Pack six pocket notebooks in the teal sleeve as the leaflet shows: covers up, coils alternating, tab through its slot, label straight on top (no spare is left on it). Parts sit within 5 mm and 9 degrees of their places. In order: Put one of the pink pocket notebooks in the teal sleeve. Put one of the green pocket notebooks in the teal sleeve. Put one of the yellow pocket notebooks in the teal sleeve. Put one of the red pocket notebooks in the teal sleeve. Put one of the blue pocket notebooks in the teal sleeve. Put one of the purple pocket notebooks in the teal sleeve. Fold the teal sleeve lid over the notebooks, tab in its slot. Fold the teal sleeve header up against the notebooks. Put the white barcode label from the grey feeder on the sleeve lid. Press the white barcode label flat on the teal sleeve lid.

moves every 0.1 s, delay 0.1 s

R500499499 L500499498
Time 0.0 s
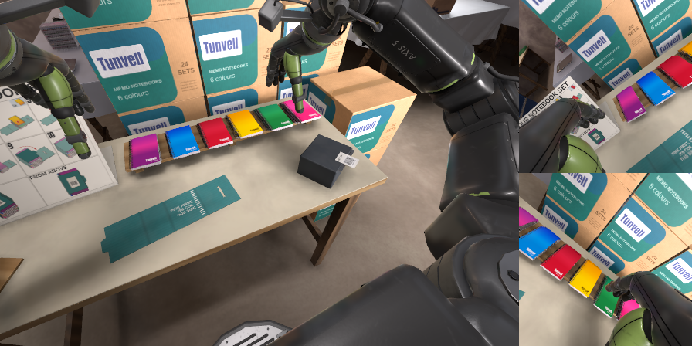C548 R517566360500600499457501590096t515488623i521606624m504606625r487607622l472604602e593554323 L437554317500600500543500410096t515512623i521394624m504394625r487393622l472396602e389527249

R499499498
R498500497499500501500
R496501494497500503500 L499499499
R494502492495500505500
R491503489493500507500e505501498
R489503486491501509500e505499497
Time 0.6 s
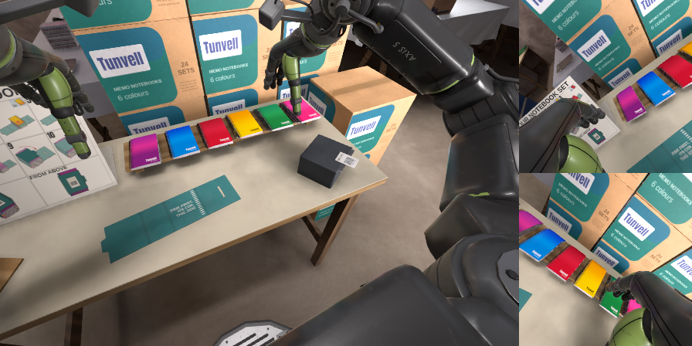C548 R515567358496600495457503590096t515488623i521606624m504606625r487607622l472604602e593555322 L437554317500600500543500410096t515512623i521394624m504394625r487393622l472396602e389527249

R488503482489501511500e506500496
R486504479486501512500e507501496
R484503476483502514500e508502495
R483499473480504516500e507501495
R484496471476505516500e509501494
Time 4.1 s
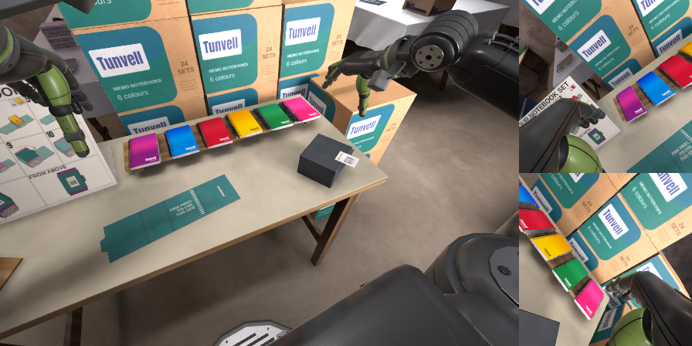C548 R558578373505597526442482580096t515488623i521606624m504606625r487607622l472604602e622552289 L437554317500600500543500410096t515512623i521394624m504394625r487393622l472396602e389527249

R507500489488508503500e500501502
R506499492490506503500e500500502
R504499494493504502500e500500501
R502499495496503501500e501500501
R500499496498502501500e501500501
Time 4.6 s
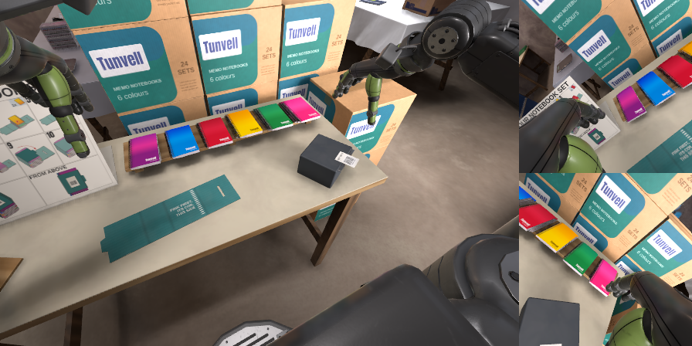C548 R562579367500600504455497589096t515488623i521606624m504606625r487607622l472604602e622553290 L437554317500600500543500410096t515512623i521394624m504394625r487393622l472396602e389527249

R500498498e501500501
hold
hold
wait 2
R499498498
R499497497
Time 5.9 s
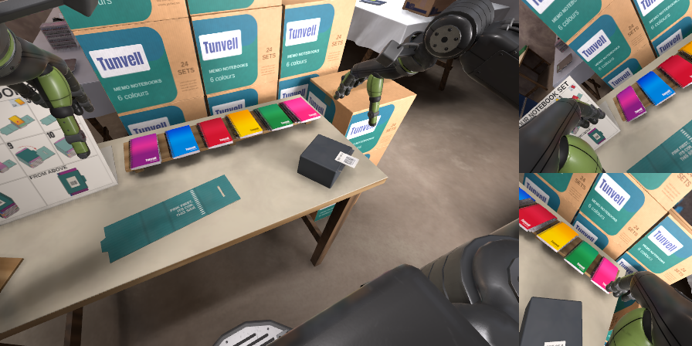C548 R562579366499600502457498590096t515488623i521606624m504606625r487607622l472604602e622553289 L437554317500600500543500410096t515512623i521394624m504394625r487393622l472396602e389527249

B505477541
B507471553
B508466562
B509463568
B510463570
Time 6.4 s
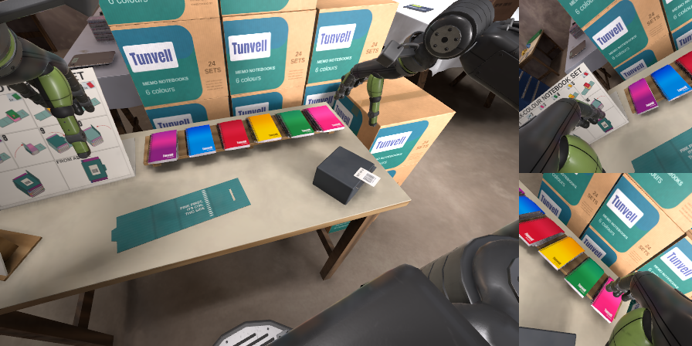C548 R562579366499600502457498590096t515488623i521606624m504606625r487607622l472604602e622553290 L437554318500600500543500410096t515512623i521394624m504394625r487393622l472396602e389527250

B510464568
B508466563
B507470555
R499498498 B505477542
B503485528
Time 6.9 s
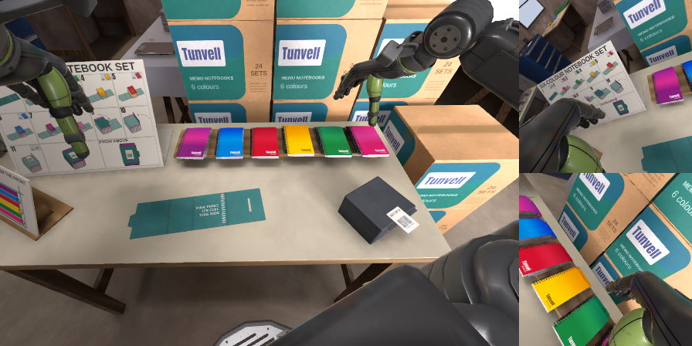C548 R561579366499600502457498590096t515488623i521606624m504606625r487607622l472604602e621553289 L436554317500600500543500410096t515512623i521394624m504394625r487393622l472396602e388527249

B502493513
hold
hold
hold
hold
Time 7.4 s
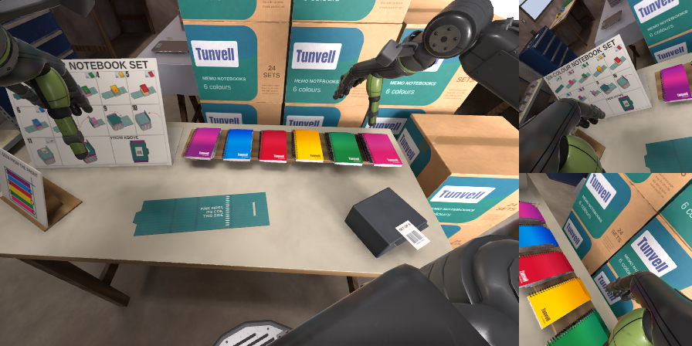C548 R561579366499600502457498590096t515488623i521606624m504606625r487607622l472604602e622553290 L436554317501600500543500410096t515512623i521394624m504394625r487393622l472396602e389527249

L502499500
hold
hold
hold
Ri500501500
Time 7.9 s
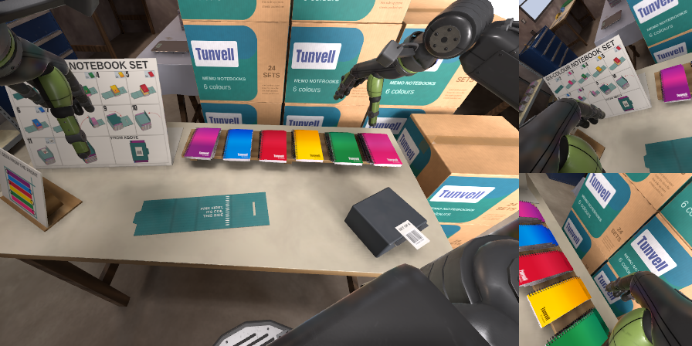C548 R562579366499600502457498590096t515488623i521606624m504606625r487607622l472604602e622553289 L437554317500600500543500410096t515512623i521394624m504394625r487393622l472396602e389527249

R500499499t500495498i500507497m500503498r500501499
Rt500487494i500514493m500511494r500507496l500503498
Rt500481488i500520486m500515490r500513492l499509494 L500499499
Rt500482487i500519485m500519486r500515490l498517486
Rt499489491r500515488l498517484
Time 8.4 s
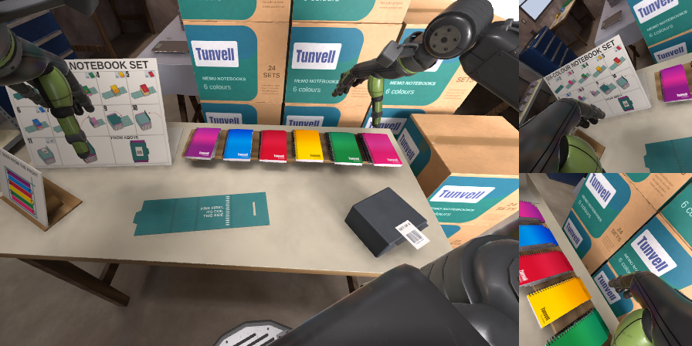C548 R562579366499600502457498590096t515475617i521618618m504617619r487614617l472607600e622553289 L437554318500600500543500410096t515512623i521394624m504394625r487393622l472396602e389527249

Rt500495495m500508494r500510492
Rt500498497r500507494l499505494
Rm500501499
R503501499500501500500t500504503i500497502m500497502r500497503l501497504
R510507500500505500500t500504503m500498501
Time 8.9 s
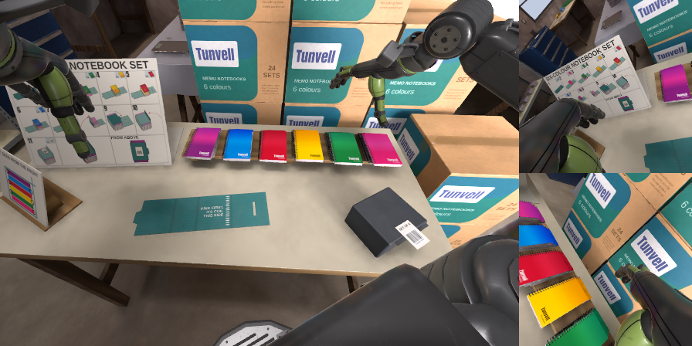C548 R562579366499600502457498590096t515464607i521630607m504630609r487630604l469625584e622553289 L437554318500600500543500410096t515512623i521394624m504394625r487393622l472396602e389527249

R520515502500509500500t500502501i500497502m500498502r500498502l501498503
R530522505500513500500i500499500m500499500r500498501l500499501
R537528506500517500500t500503502i500498501m500498501r500499501
R540532507500518500500t500501502i500500501m500500501
R541533507500518499500t500501501m500499501
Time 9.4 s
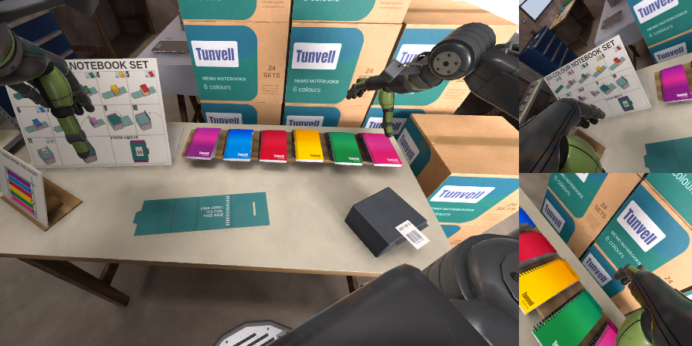C548 R575589368499600502476498597096t515467609i521626609m504627610r487626608l471620589e625553282 L437554318500600500543500410096t515512623i521394624m504394625r487393622l472396602e389527249

R538530506500517499500t500498499i500500501m500498502
R530527505500513500500t500501501i500499501m500499501
R517522502500508500500t500505504i500497502m500498501
R506514500t500500501i500499501m500500501
R501506499
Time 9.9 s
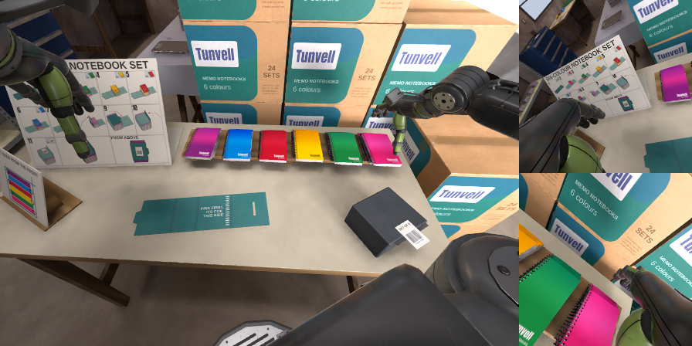C548 R593606371500600501502499600096t515470612i521625611m504626612r487626609l471620590e626552278 L437554318500600500543500410096t515512623i521394624m504394625r487393622l472396602e389527249

R499500499
Rt500499499
hold
R500501499500501500500
R502508500m500500499
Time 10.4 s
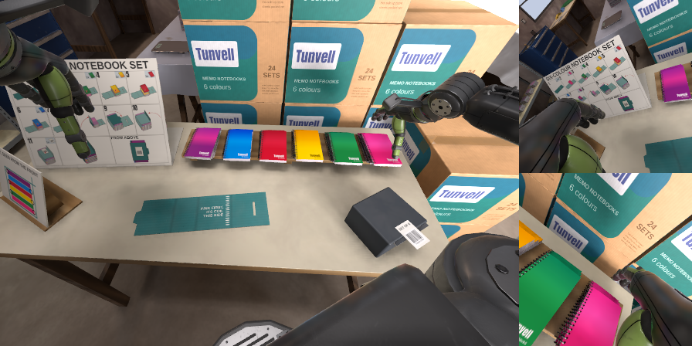C548 R593608371501600501503499600096t515468611i521625612m504626613r487626609l471620590e626552278 L437554318500600500543500410096t515512623i521394624m504394625r487393622l472396602e389527249

R503515501500502500500
R502518501
R500517500
R499514499
R499510498
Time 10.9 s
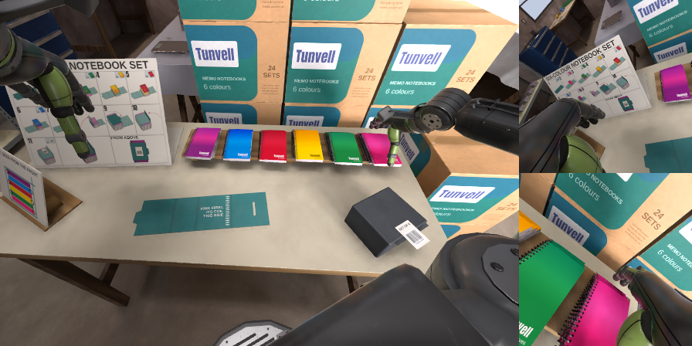C548 R594617372501600501505499600096t515468611i521625612m504626612r487626609l471620589e626552279 L437554318500600500543500410096t515512623i521394624m504394625r487393622l472396602e389527249

R500504499
R500500499
hold
hold
Rt500506504i500489507m500490507r500490507l501491508
Rt500513508i500486509m500488509r500488509l501488510
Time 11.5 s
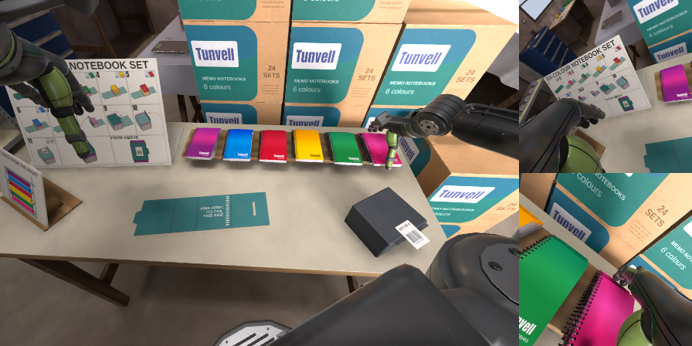C548 R594619372501600501505499600096t515468611i521624612m504625613r487625609l471619590e625552280 L437554318500600500543500410096t515512623i521394624m504394625r487393622l472396602e389527249

Ri500487508m500488508r500488508l501494505
Rt500505504i500500499m500501500r500498501
Rt500502500i500499499m500502497r500498501
Rt499506502i500497501m500500498
Rt499508503i500494503m500497500r500497501
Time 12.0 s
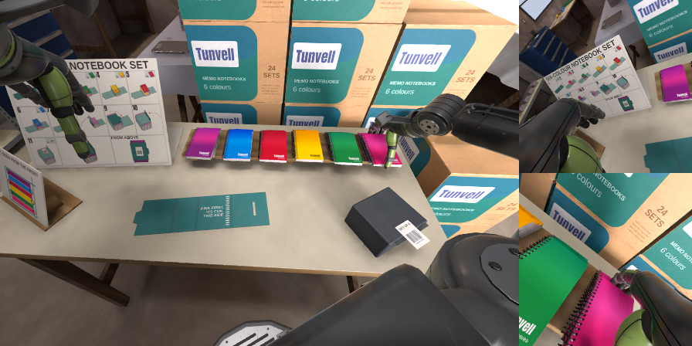C548 R594619372501600501505499600096t516474615i521617616m504618618r487617616l473609599e625552280 L437554318500600500543500410096t515512623i521394624m504394625r487393622l472396602e389527249

Rt499507503i500491504m500494502r500496501l499501499
Rt498508503i500489505m500493503r501495502l499499501
Rr501496502
R499494499e502505498
R499482499500498500500r500495502e501503495
R495470498501494500500
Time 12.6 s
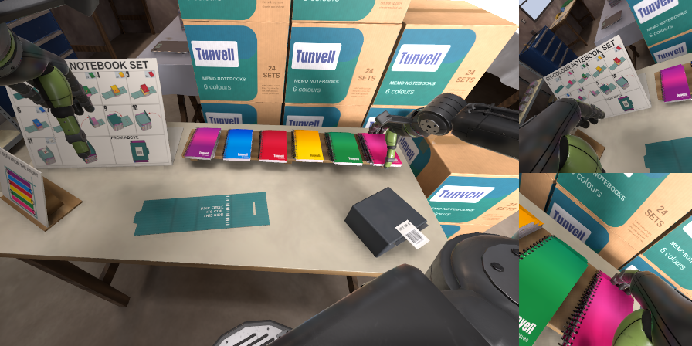C548 R594618372501600501505499600096t516477617i521618617m504618619r488618616l472608600e626552279 L437554318500600500543500410096t515512623i521394624m504394625r487393622l472396602e389527249

R486465493501487499500t497506502
R474469489500479500500
R464482485500472500500
R457494483500468500500
R455498482500466500500t496506501m501493502r501495502
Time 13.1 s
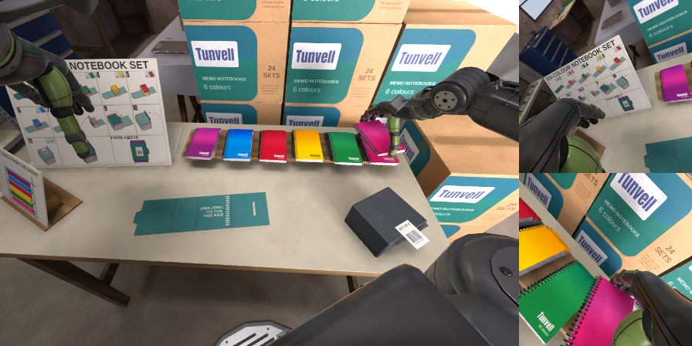C548 R584604368500600501474499597096t516477617i521618617m504618619r487618616l472608600e626552277 L437554318500600500543500410096t515512623i521394624m504394625r487393622l472396602e389527249

R455499482500466500500
R455499482500466500500
R456499482500467500500t495504501i500488505m500492502r501494502
R457498482500467500500
R457498483500467500500
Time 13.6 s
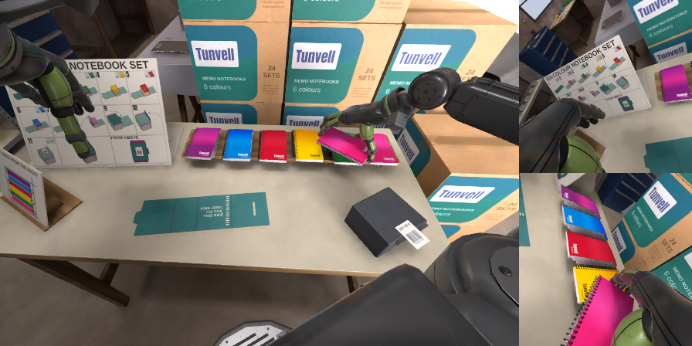C548 R559604359500600501421499562096t516478617i521618617m504619619r488618616l472608600e624553285 L437554318500600500543500410096t515512623i521394624m504394625r487393622l472396602e389527249

R457499483500467501500
R458499483500466501500
R458499483501466500500
R458499483501467500500e474502536
R458499482500467500500t497504501r500495502e470501537
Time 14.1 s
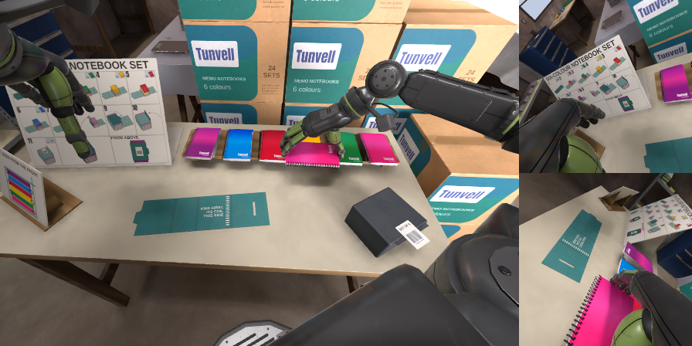C548 R536604350498600500400498502096t515477617i521618617m504618619r488618616l472608600e615556302 L437554318500600500543500410096t515512623i521394624m504394625r487393622l472396602e389527249

R458498483500467500500e465500537
R458498483500467500500e460502536
R458498483500467500500
R457499482500467500500
R457499482500467500500t498504501i500488505r500494502
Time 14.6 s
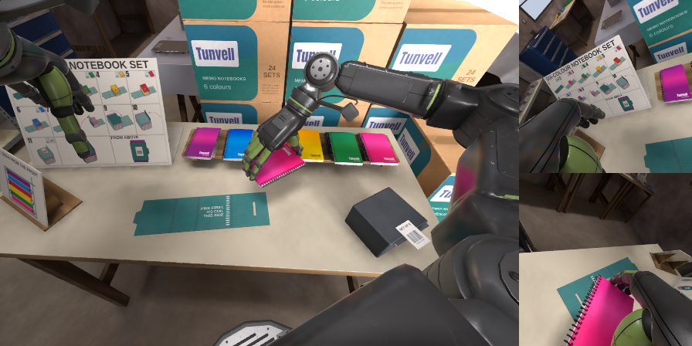C548 R512604342499600499419498442096t515477617i521618617m504618619r488618616l472608600e594556321 L437554317500600500543500410096t515512623i521394624m504394625r487393622l472396602e389527249

R456499481500467500500
R456499482501467500500
R456499482501467500500e434498515
R457500482501468500500e433498509
R461505484501471500500e437501503
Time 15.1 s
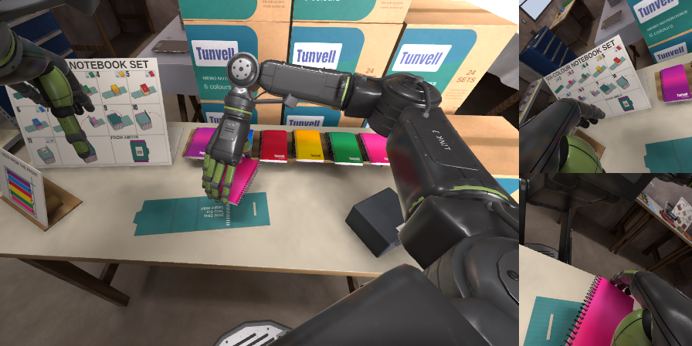C548 R489604332500600498470498405096t516477617i521618618m504618619r488617616l472608600e562558334 L437554317500600500543500410096t515512623i521394624m504394625r487393622l472396602e389526249

R470511487500476500500e451504498
R484517493500485500500
R496517498501493501500m501492503r500495502
R501509499
hold
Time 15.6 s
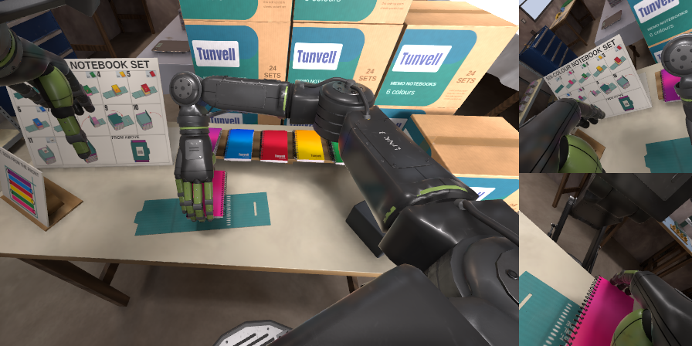C548 R476611328500600498507498400096t516477617i521618618m504618619r488617616l472608600e541561334 L437554317501600500543500410096t515512623i521394624m504394625r487393622l472396602e390527249

R501499499500500500500
hold
hold
hold
hold
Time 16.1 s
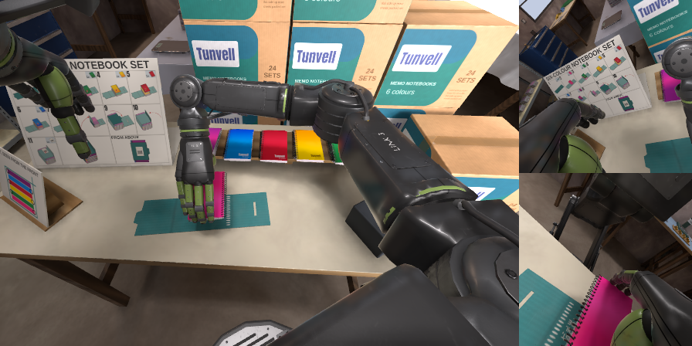C548 R475612328500600498508498400096t516477617i521618618m505618620r488616616l472608600e541561334 L437554317500600500543500410096t515512623i521394624m504394625r487393622l472396602e390527249

R502499500
hold
hold
Rt498504501i499487505m500491502
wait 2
R500506500499500501500
R500516502498499501500
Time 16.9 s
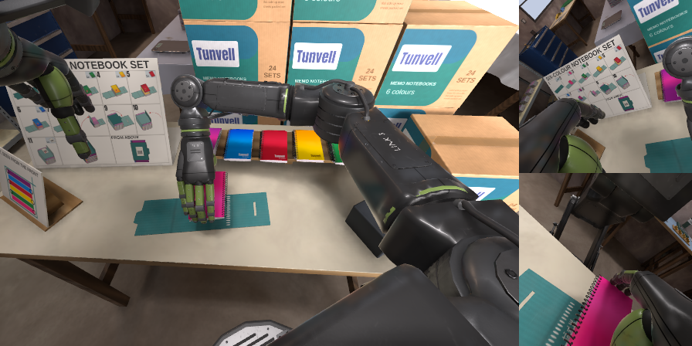C548 R476612328500600498508498400096t516477617i521618618m504618620r488616616l472608600e541561334 L437554317500600500543500410096t515512623i521394624m504394625r487393622l472396602e390527249

R500525502499499501500
R500530500
R500528499e496512498
R500522499e497508498
R500516499
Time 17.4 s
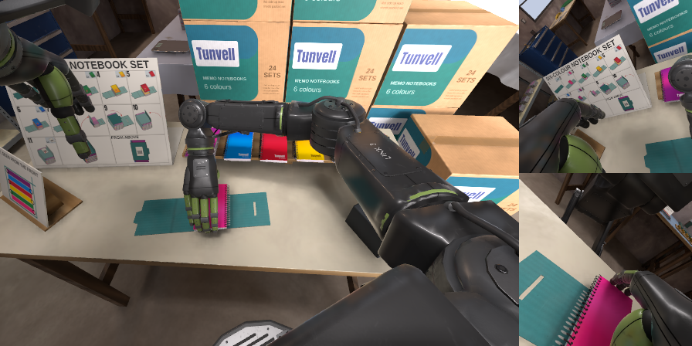C548 R476626328499600497509497400096t516477617i521617618m504618620r488616616l472608600e540568333 L437554317500600500543500410096t515512623i521394624m504394625r487393622l472396602e390526249

R501512499
R501506499
R501501499t496504501i500487505m500492502r501496502
hold
hold
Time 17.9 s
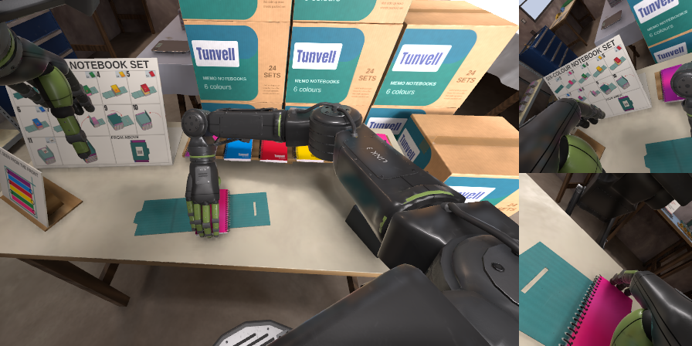C548 R476631328499600497509497400096t516477617i521617618m504618620r488616616l472608600e539571332 L437554317500600500543500410096t515512623i521394624m504394625r487393622l472396602e390527249

Rt502502501i500492503m500495501r500497501 L495511499500506500500
R501498500t500501500i500499500m500499500r499500500 L489524500500512500500
R500488499500501500500t500498499i500503498m500502499r500504498l500502499 L482538500501518500500
R500473499501502500500t501496497i500506496m500505497r500506496l500504497 L477548500501524500500
R501457499501502500500t497494497i500508495m500507495r500508494l500510492e506479504 L475553499501527500500
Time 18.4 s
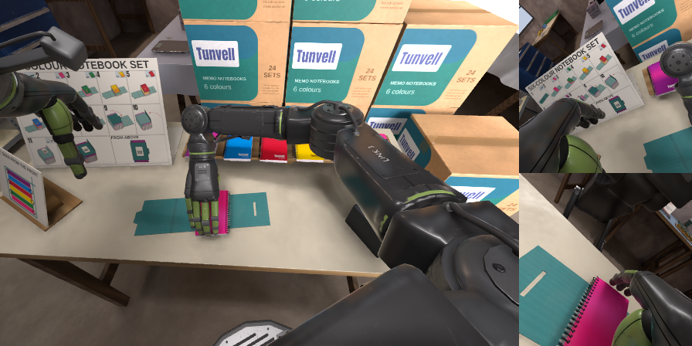C548 R476627328499600496507496400096t516476617i521618617m504619619r488617616l472608600e540570333 L431567318500600500523500403096t515512623i521394624m504394625r487393622l472396602e384535244

R503449499500503500500t498496497i500504497m500504496e507475504 L475554499501527500500
R509453503500510500500t499498498e517477504 L476553500501526499500
R517463507500517500500l499504496 L477549501501524499500
R527479512500525500500m500499500 L483537501501519500500
R533492516500531500500 L489524500501513500500
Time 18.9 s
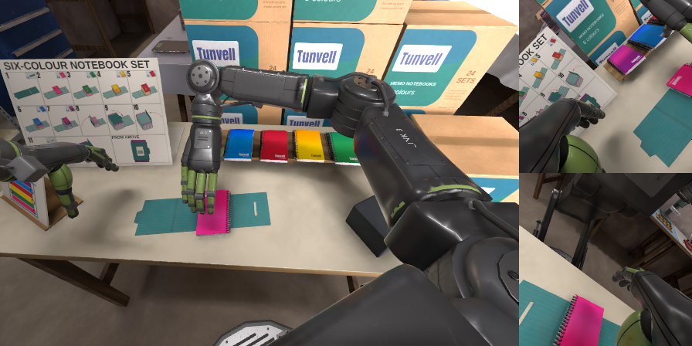C548 R480604331498600498488498401096t515471613i521623613m504624614r488624611l471618592e549559335 L418595319501600501476501403096t515512623i521394624m504394625r487393622l472396602e376555229

R536499516499533500500 L496512500501506500500
R535499516499533500500i500499500l500501499e556499488 L499503500
R534499516500533500500e552494485
R533499516500533500500
R533499515500533500500
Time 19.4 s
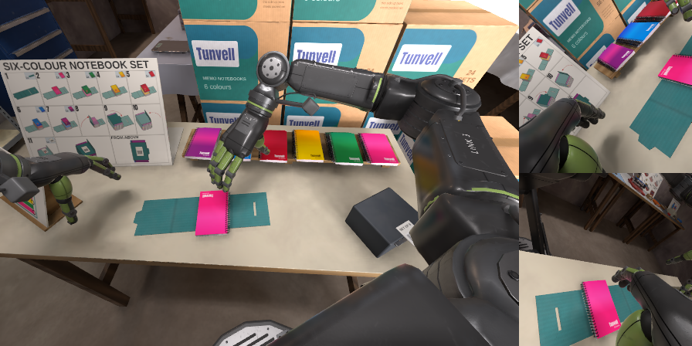C548 R499604340497600500431498427096t515471613i521622613m504623615r488624611l471619591e579557330 L416600319502600502467502405096t515512623i521394624m504394625r487393622l472396602e375559227

R533499515500533500500
R533499515499533500500
R532499515499533500500
R531499515500533500500
R531499515500533500500
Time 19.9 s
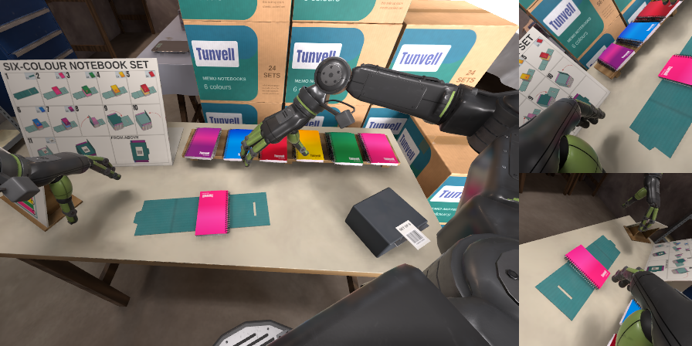C548 R517604349498600501402498483096t515471613i521622613m504623615r488624611l471619591e602556316 L416600319502600502468502405096t515512623i521394624m504394625r487393622l472396602e374559227

R532499515500533500500
R532499515500533500500
R531499515500533500500
R531499515499533500500
R531498515499533500500
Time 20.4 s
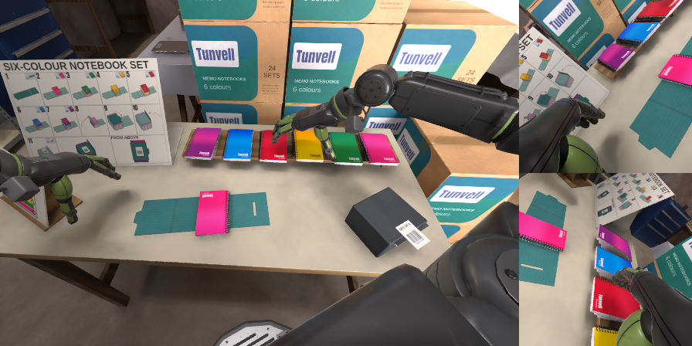C548 R534604358499600502411498545096t515471613i521622613m504623615r488624611l471619591e615555301 L415600319501600502468502405096t515512623i521394624m504394625r487393622l472396602e374559227

R532498515500533500500
R532499516500533500500
R532499516500533500500
R533499516500533500500
R534499516500533500500
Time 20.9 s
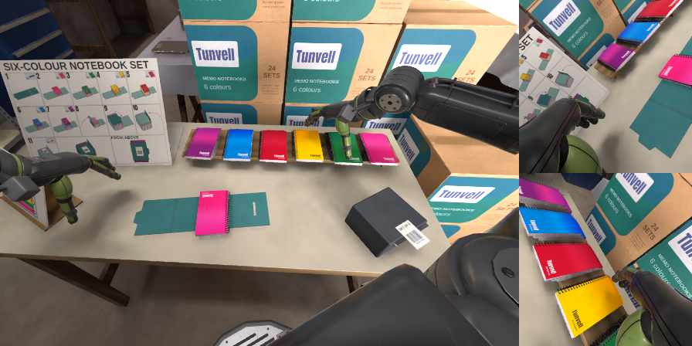C548 R553604366500600502454498589096t515471613i521622613m504623615r488624611l471619591e620554293 L415600319501600502468502405096t515512623i521394624m504394625r487393622l472396602e374559227

R532499516500532500500
R529500514500530500500
R519506509500522500500
R508511504500514500500
R502508501500507500500
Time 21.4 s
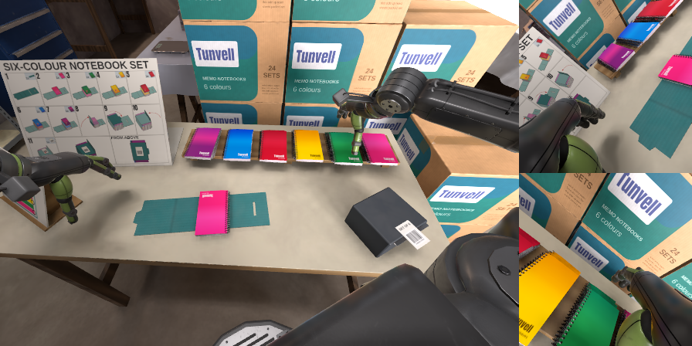C548 R567606374501600502504498600096t515471613i521622613m504623615r488624611l471619591e620554293 L415600319501600502468502405096t515512623i521394624m504394625r487393622l472396602e374559227

R500502499
hold
hold
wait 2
L500499498
R498498498 L500498498
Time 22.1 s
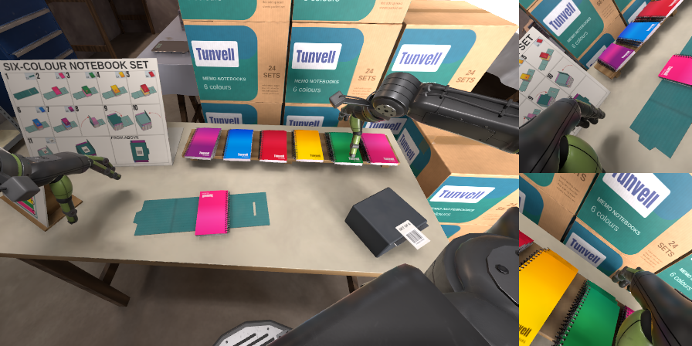C548 R568608374501600502508498600096t515471613i521622613m504623615r488624611l471619591e620554294 L415600319501600502468502405096t515512623i521394624m504394625r487393622l472396602e374559227

hold
hold
hold
R502506499t500498498i500503498m500502498r500502498l499503497
R503514500
R502517500 L500499498
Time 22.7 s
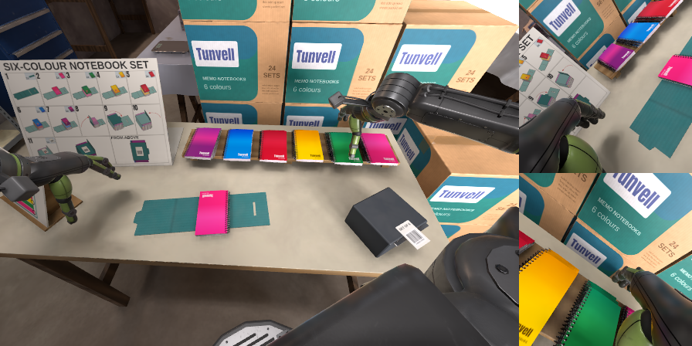C548 R567609374501600502508498600096t515470612i521623613m504623614r488624610l471620590e620555294 L415600319501600502468502405096t515512623i521394624m504394625r487393622l472396602e374558227

R500516499499500500500
R500515498
R500512499
R500506499
hold
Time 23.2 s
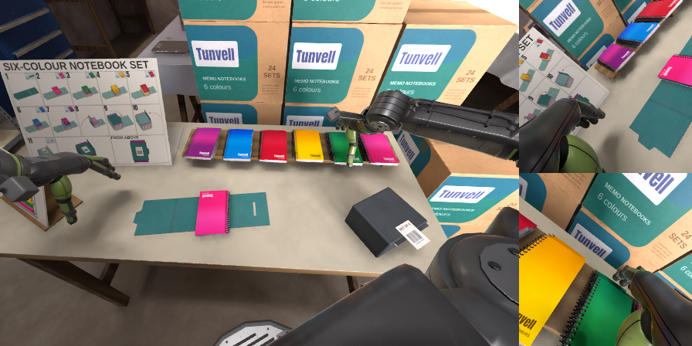C548 R568618374501600501508499600096t515469611i521625611m504625613r488626609l470622588e619555295 L415600319501600502468502405096t515512623i521394624m504394625r487393622l472396602e374558227

hold
hold
Rt500506505i500488508m500489508r500489509l502489510
Rt500511508i500488509m500489509
Ri500489508m500488508r500488508l501489509
Rt500504503i500500499m500501499r500498501l500498502
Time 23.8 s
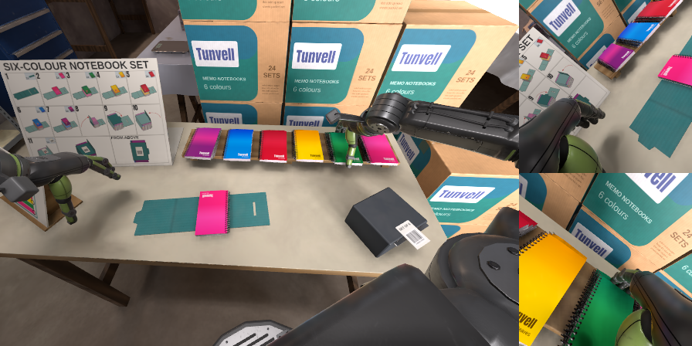C548 R568619374501600501508499600096t515473615i521618617m504618619r488618616l472613596e619555295 L415600319501600502468502405096t515512623i521394624m504394625r487393622l472396602e374558227

Rt500502500i500499499m500501497r500497501
Rt499507502i500497500m500500498
Rt499508503i500495502m500497500
Rt499507503i500491504m500493503l500498502
Rt498507503i500489505r501495502l500497502
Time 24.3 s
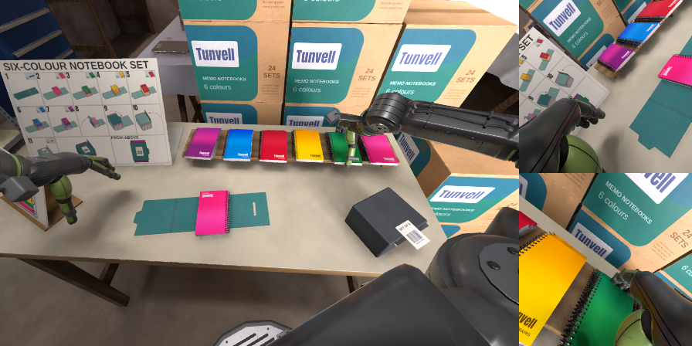C548 R568619374501600501508499600096t516476616i521618616m504618618r487617616l472611598e619555295 L415600319501600502468502405096t515512623i521394624m504394625r487393622l472396602e374558227

hold
R499493499t497507502
R499480498
R493469495501500500500
R481464489501499500500
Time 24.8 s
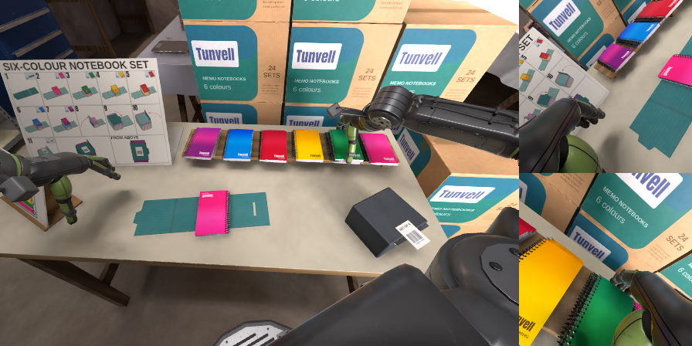C548 R568613373501600501508499600096t517477617i521618617m504618619r488617616l472608600e620555294 L415600319501600502468502405096t515512623i521394624m504394625r487393622l472396602e374558227

R466471482500498500500t496505501r500494502
R452486475500498500500
R444496470500497499500
R442499469499497499500t495505501m501492502r501494502
R442499470499497500500e467504538
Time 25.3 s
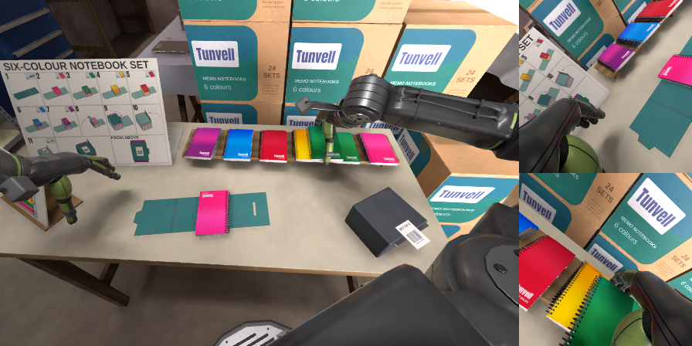C548 R544604362501600502504498600096t517477617i521618617m504618619r487617616l472608600e615556302 L415600319501600502468502405096t515512623i521394624m504394625r487393622l472396602e374558227

R443499470500497501500
R442498469500497500500t494504501i500488505
R442499469499497500500
R442499470499497500500e442503535
R442499470500497500500
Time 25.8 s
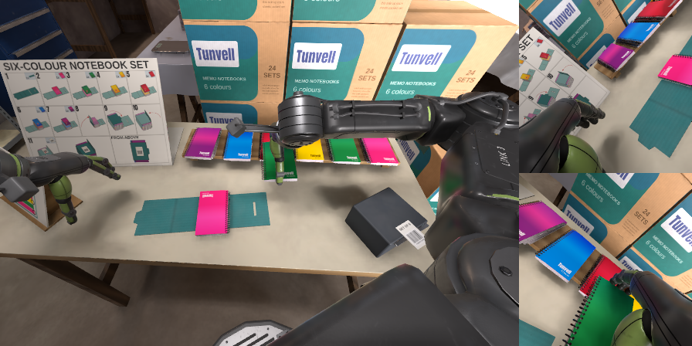C548 R512604346501600502499498600096t514477617i522617618m504618619r488617616l472608600e592560323 L416600319501600502468502405096t515512623i521394624m504394625r487393622l472396602e374558227

R443499470500497500500
R443499469499497501500t497504501i500489504e433494517
R446502471499497500500e434477511
R453506475500497500500e442474504
R467512481e459489500
